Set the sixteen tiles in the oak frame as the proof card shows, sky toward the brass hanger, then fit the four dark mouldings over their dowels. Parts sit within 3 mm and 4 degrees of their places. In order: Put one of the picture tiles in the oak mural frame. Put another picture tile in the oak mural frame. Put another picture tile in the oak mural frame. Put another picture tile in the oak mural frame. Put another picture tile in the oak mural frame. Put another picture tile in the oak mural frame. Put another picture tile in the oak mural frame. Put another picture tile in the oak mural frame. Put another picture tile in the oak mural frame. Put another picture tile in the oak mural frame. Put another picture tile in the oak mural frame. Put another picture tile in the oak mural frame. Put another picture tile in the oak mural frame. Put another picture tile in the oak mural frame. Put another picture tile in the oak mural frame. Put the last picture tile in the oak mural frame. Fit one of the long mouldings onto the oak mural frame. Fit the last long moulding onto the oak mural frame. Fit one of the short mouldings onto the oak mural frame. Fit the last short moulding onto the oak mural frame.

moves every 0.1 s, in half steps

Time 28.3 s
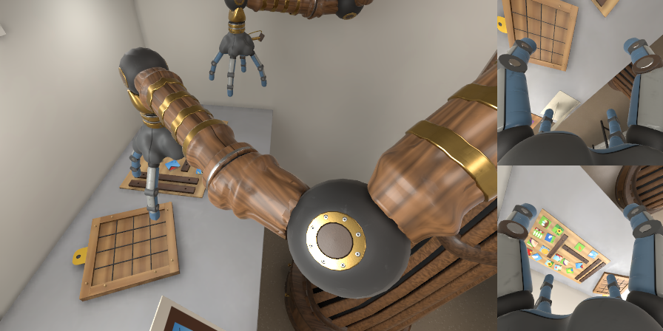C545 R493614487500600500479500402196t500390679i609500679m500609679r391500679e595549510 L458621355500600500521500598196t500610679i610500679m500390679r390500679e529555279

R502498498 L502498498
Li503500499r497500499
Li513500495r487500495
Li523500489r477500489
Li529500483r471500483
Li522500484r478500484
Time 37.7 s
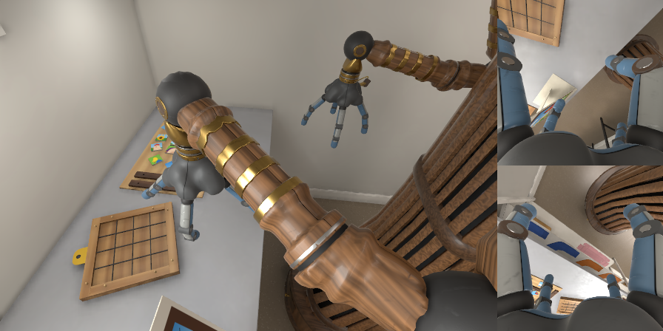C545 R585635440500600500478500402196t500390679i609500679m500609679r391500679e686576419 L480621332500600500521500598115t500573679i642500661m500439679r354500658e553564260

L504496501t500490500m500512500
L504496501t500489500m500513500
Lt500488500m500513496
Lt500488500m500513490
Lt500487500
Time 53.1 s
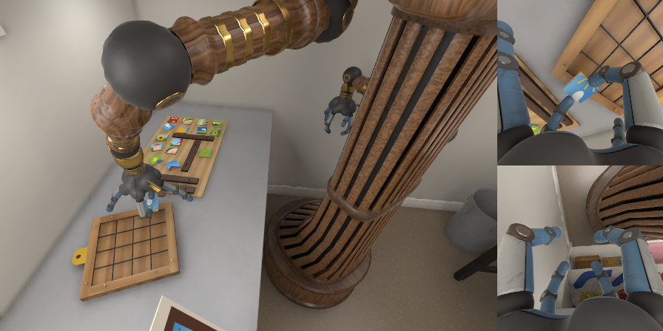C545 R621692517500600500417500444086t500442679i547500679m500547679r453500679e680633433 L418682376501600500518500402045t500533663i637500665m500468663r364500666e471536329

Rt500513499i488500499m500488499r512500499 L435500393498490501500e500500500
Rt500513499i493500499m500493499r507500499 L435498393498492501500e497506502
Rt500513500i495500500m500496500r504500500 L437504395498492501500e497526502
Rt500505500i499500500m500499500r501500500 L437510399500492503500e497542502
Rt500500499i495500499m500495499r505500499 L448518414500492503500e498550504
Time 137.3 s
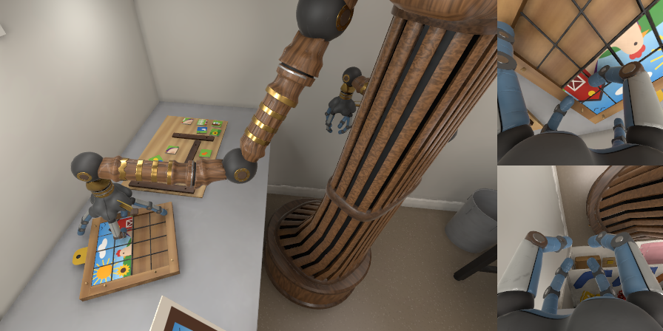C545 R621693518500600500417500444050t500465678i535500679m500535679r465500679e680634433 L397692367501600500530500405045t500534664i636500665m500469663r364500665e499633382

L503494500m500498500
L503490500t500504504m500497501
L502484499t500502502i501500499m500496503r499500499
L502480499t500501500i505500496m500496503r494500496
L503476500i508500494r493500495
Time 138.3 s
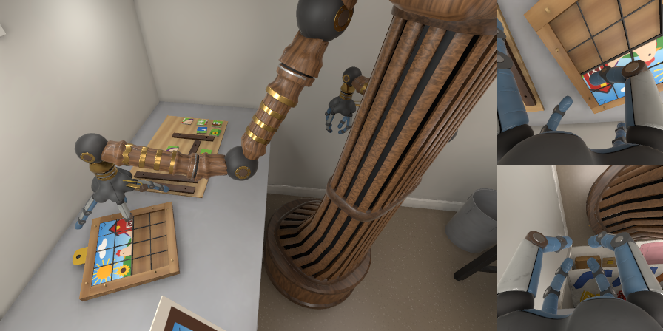C545 R621693518500600500417500444050t500465678i535500679m500535679r465500679e680634433 L399683378500600500561500420053t500536666i645500658m500464666r354500658e500635387

L517490601500426500500
L519494604502426499500
L519498604502428499500
L518498602500428500500
L519498604502428499500e510508535
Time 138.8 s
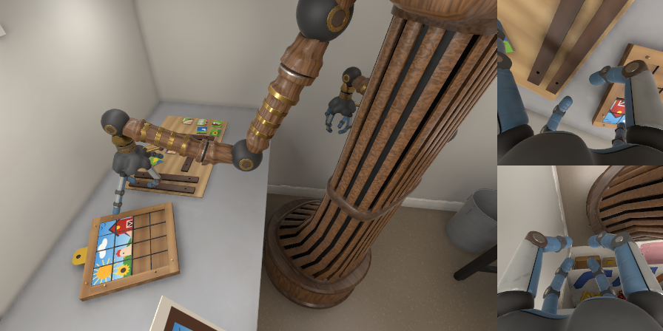C545 R621693518500600500417500444050t500465678i535500679m500535679r465500679e680634433 L404682404500600500596500473053t500536666i645500658m500464666r354500658e504640401

L521498603502428499500e507506532
L520498601502428499500e507504535
L518498602500428500500e504504535
L518498602500428500500
L521498603503428500500
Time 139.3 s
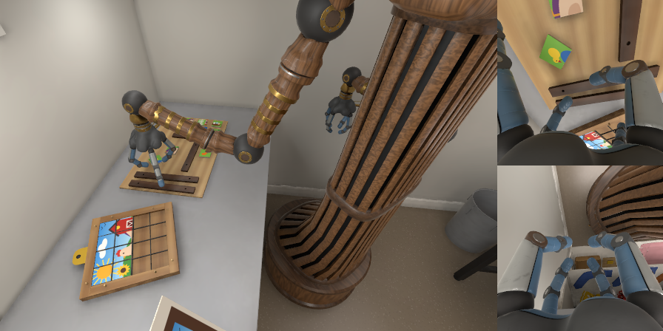C545 R621693518500600500417500444050t500465678i535500679m500535679r465500679e680634433 L409682436500600499587500550053t500536666i645500658m500464666r354500658e505641411

L521500603503428500500
L520506601502428499500
L519510599500428500500
L517516591501430502500
L517524581501434502500
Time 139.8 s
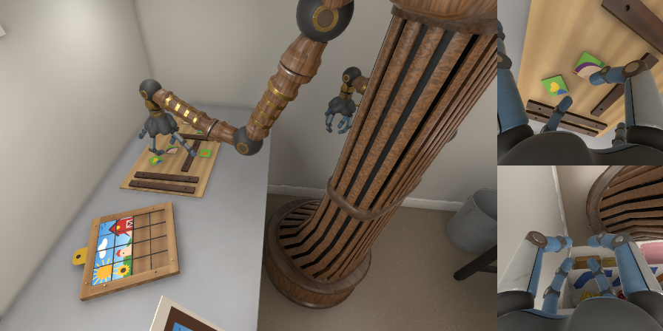C545 R621693518500600500417500444050t500465678i535500679m500535679r465500679e680634433 L414686463501600499534500594053t500536666i646500658m500464666r354500658e505640421

L513520556501450502500
L508510529501472502500
L505502509503490500500
L504500502
hold
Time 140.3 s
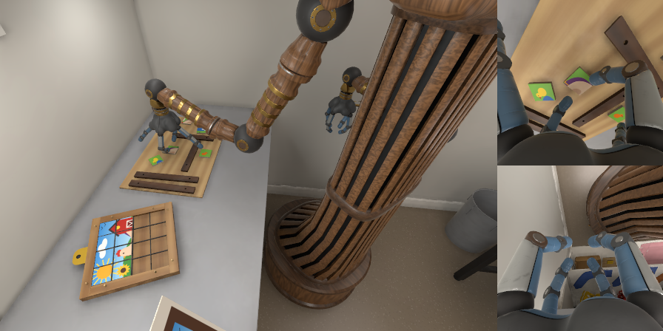C545 R621693518500600500417500444050t500465678i535500679m500535679r465500679e680634433 L415689470501600500516500599053t500536666i645500658m500464666r354500658e506640424

hold
L502508499
L502520499501498502500
L502522499
L502520499t500498498m500503497
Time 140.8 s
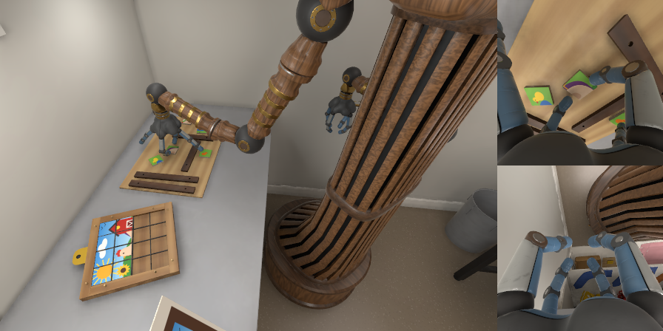C545 R621693518500600500417500444050t500465678i535500679m500535679r465500679e680634433 L415693470500600501515499599053t500536666i646500658m500464666r354500658e507641424

L502514499t500495497m500505497
L502508499m500505498
L502502499498500501500m500504499
Lt500500501m500501500
Lt500501501i498500502m500504498r502500502
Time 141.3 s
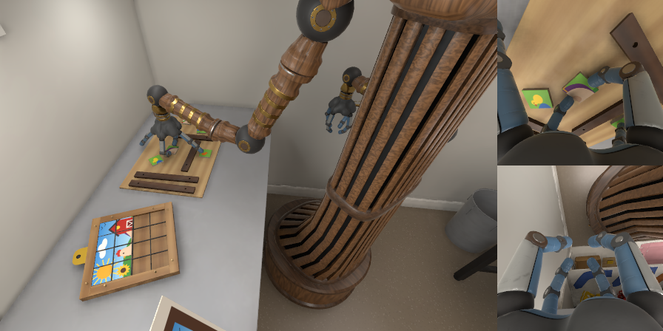C545 R621693518500600500417500444050t500465678i535500679m500535679r465500679e680634433 L415695470500600500515500599045t500533664i645500658m500468663r354500658e507641424

Lt500500501i495500505r506500505
Lt500499499i492500506m500505497r507500506
Lt500498499i492500506m500505498r507500505
L503498500i492500506r507500506
L503494500t500499499i493500505m500504498r507500506
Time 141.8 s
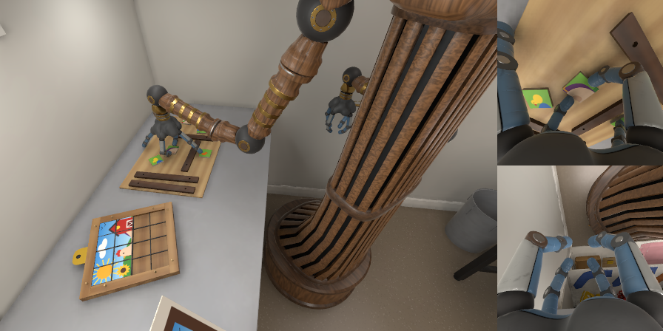C545 R621693518500600500417500444050t500465678i535500679m500535679r465500679e680634433 L415695469500600500515500599045t500533664i635500666m500469663r360500663e507641424

L503488500m500503498
L500482500i497500502r501500501
L502476499i501500500m500502499
L502466493500506500500i502500499r496500497e494498492
L504460482500514500500i502500498e493498488
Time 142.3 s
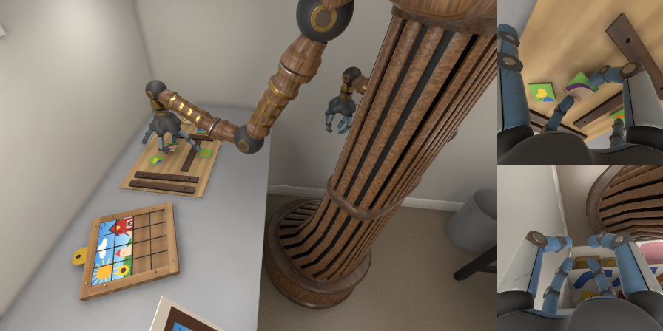C545 R621693518500600500417500444050t500465678i535500679m500535679r465500679e680634433 L415688468500600500519500598045t500534664i633500668m500469663r362500665e506641424

L503462455500532500500i502500498r498500498
L505470428500550500500
L505478405500560500500i502500499r498500498
L507486391499566498500
L506492387499566498500i501500499
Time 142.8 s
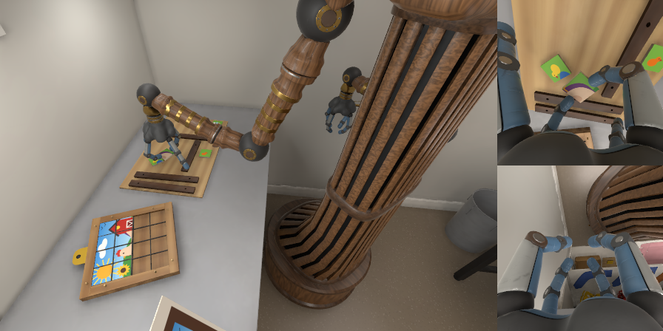C545 R621693518500600500417500444050t500465678i535500679m500535679r465500679e680634433 L416682445499600501566500575045t500534664i636500666m500469663r364500666e510643416

L507498388499564498500
L506498390498564501500
L506498390498564501500
L506500390497564500500
L504498388497564500500
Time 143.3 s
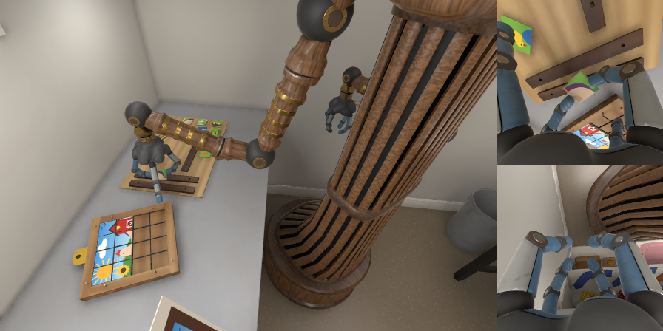C545 R621693518500600500417500444050t500465678i535500679m500535679r465500679e680634433 L417682414499600501598500521045t500534664i636500665m500469663r364500666e516644409

L506498387497564500500
L506498387497564500500
L506498387497566500500e497496464
L506498384498566501500
L505498382500566500500
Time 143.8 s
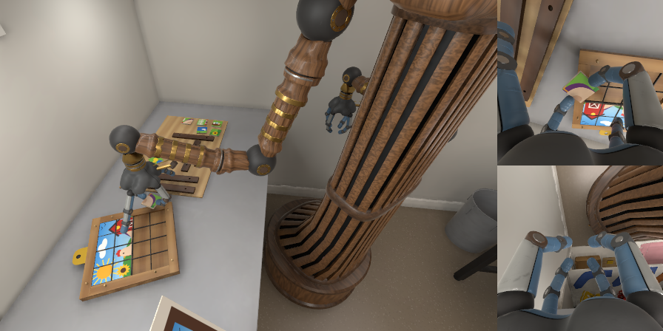C545 R621693518500600500417500444050t500465678i535500679m500535679r465500679e680634433 L418682381500600501591501458045t500534664i636500665m500469663r364500666e516644400

L506500384497568500500
L506504384497568500500
L506508384498568501500
L507514394498566501500
L506518410498560501500e485492481
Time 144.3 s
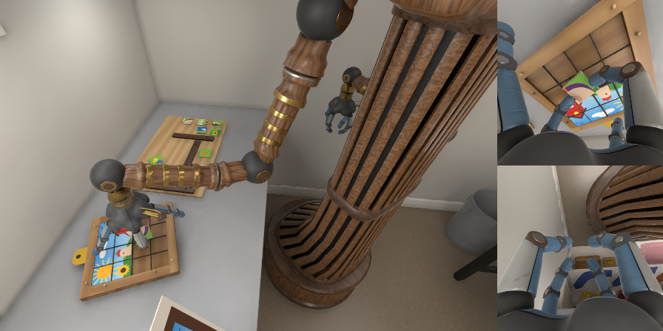C545 R621693518500600500417500444050t500465678i535500679m500535679r465500679e680634433 L419685350500600501546501411045t500534664i636500665m500469663r364500666e512641389

L504516439498544501500e485494497
L502508470496524501500
L503502490496510501500
hold
hold
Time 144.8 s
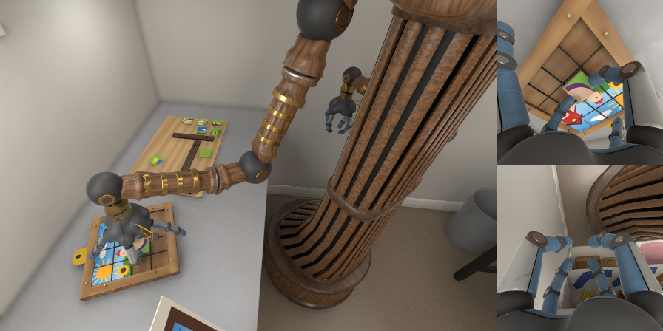C545 R622693518500600500417500444050t500465678i535500679m500535679r465500679e680634433 L419687344500600500530500405045t500534664i636500665m500469663r364500666e511640388

hold
hold
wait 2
L498506501
L497512502
L498514501
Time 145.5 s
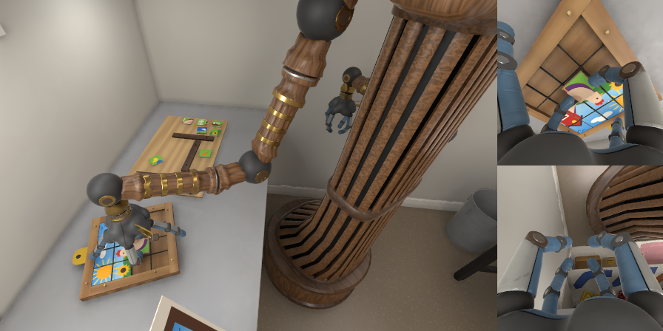C545 R622693518500600500417500444050t500465678i535500679m500535679r465500679e680634433 L419689344500600500530500405045t500534664i636500665m500469663r364500666e511640388

L500512500
L501510502
L503508500
L503506500
hold
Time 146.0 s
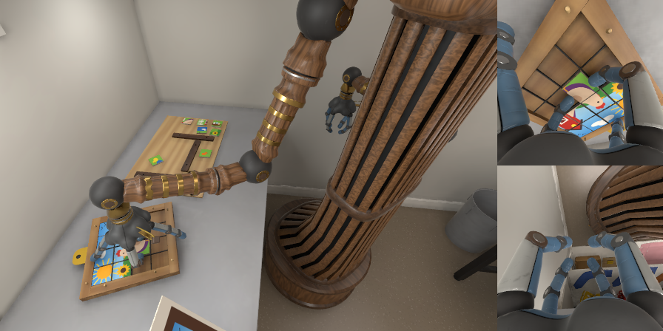C545 R622693518500600500417500444050t500465678i535500679m500535679r465500679e680634433 L419692344499600500530500405045t500534664i636500665m500469663r364500666e511640389

hold
hold
Lt500499500m500501500r499500500
Lt500499500m500501500
L500496500t500501502m500499500
L500492500m500498500r503500502
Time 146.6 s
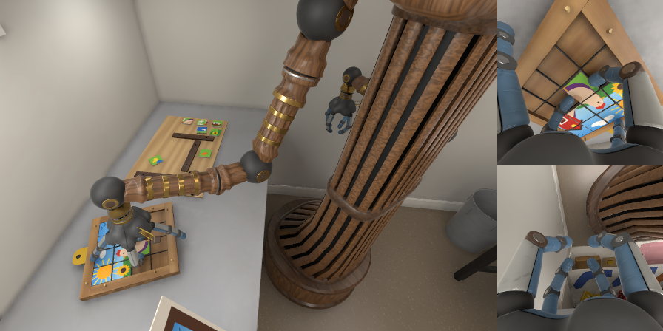C545 R621693518500600500417500444050t500465678i535500679m500535679r465500679e680634433 L418692344499600500530500405045t500534664i636500665m500469663r363500665e511640389

L503488500t500503503m500497500r501500501
L503484500m500497501r503500503
L502480499t500501501i504500497m500496503r496500497
L501478502i507500495r493500494
L502476506t500500499i508500494r491500493
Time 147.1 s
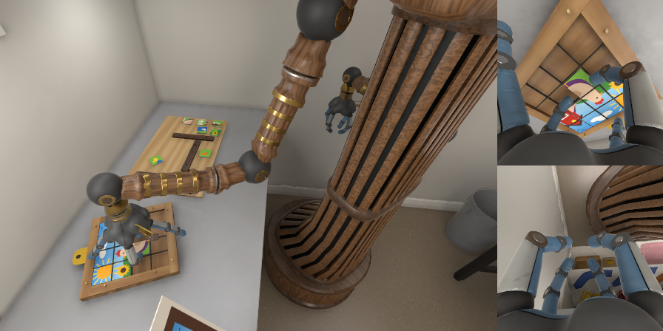C545 R621693518500600500417500444050t500465678i535500679m500535679r465500679e680634433 L419688344500600500530500405052t500536667i640500663m500464666r363500665e510640388

L502474516500496500500r492500493
L501476544502490499500i503500497
L502480574502486499500r497500497
L504486603500482500500
L504490623500480500500i501500499
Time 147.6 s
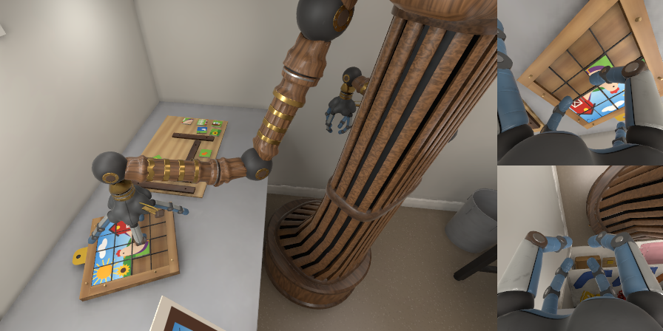C545 R621693518500600500417500444050t500465678i535500679m500535679r465500679e680634433 L419683360500600500540500408053t500536666i645500658m500464666r355500658e513642394

L505496630502480499500
L504498633502478499500
L503500634502478499500
L503500634502480499500
L504498633502480499500
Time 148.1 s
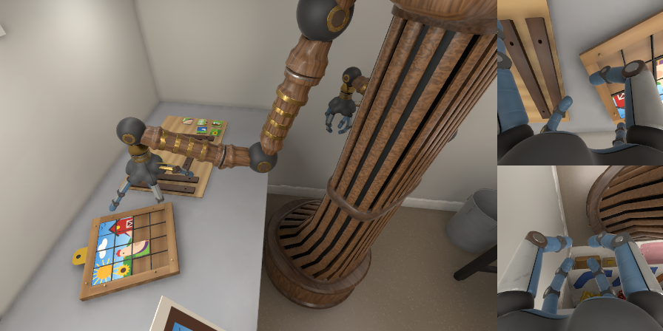C545 R621693518500600500417500444050t500465678i535500679m500535679r465500679e680634433 L419682397500600499559499419053t500536666i645500658m500464666r355500658e518645405

L505498635503480500500
L504498633503480500500
L504498633503478500500
L504498633503478500500e483496518
L504498633501480502500
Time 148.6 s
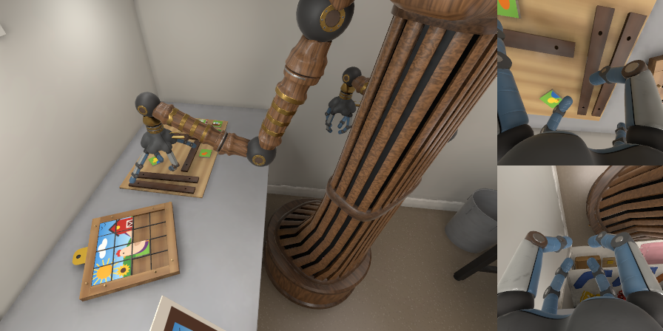C545 R621693518500600500417500444050t500465678i535500679m500535679r465500679e680634433 L420682435500600499575500433053t500536666i645500658m500464666r354500658e516645412

L505498630501480502500
L504496633503480500500
L504496633503480500500
L501496633503480500500
L501498633503478500500
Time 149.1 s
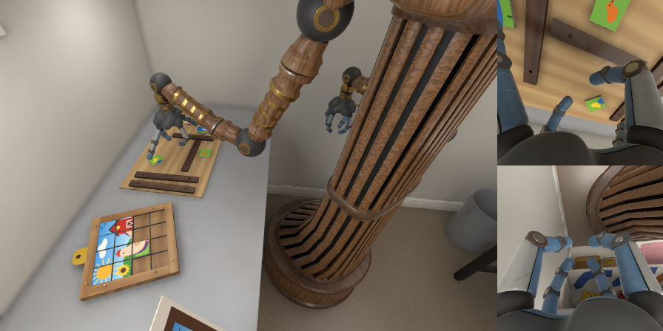C545 R621693518500600500417500444050t500465678i535500679m500535679r465500679e680634433 L421682472500600499587499450053t500536666i645500658m500464666r354500658e507641422

L504498633503478500500
L504498633503480500500
L503498632503480500500
L502504630504480502500
L502514627504480502500e463460564
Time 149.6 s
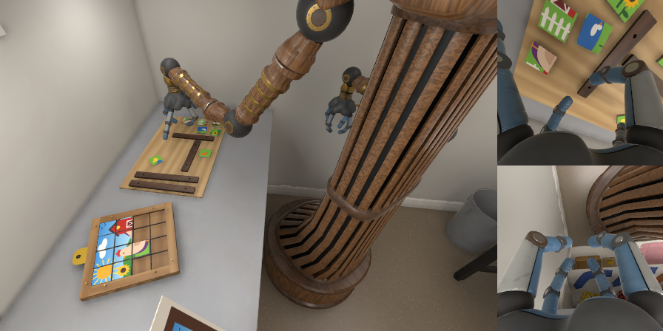C545 R621693518500600500417500444050t500465678i535500679m500535679r465500679e680634433 L422683510501600499595499470053t500536666i645500658m500464666r354500658e495632439

L503520609504482502500
L501522583504484502500
L502516552503490500500
L501506524503496500500
L499502506
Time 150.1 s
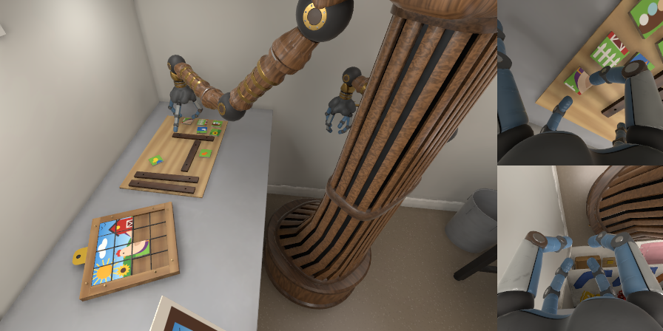C545 R621693518500600500417500444050t500465678i535500679m500535679r465500679e681633433 L422688530501600499598499482053t500536666i645500658m500464666r354500658e490624452

hold
L500498497501500502500
hold
L500500500
L503508500
